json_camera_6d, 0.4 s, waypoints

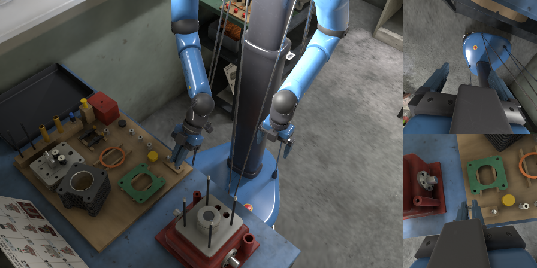R -86 91 1415, -40 84 37, -73 -54 42, 13. L 250 43 1435, -2 63 78, -82 -46 35, 94. Base. Camera 2040, 2 -63 -78
{"right": {"position": [-0.086, 0.091, 1.415], "rotation": [-0.548, 0.104, -0.830, -0.733, -0.538, 0.417], "gripper": 0.013}, "left": {"position": [0.250, 0.043, 1.435], "rotation": [-0.578, 0.626, -0.523, -0.815, -0.462, 0.349], "gripper": 0.094}, "base": [0.000, 0.000, 0.000]}

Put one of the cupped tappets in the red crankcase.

{"right": {"position": [-0.089, 0.129, 1.360], "rotation": [-0.549, 0.111, -0.829, -0.734, -0.537, 0.414], "gripper": 0.000}, "left": {"position": [0.250, 0.044, 1.435], "rotation": [-0.579, 0.626, -0.523, -0.815, -0.462, 0.350], "gripper": 0.094}, "base": [0.000, 0.000, 0.000]}
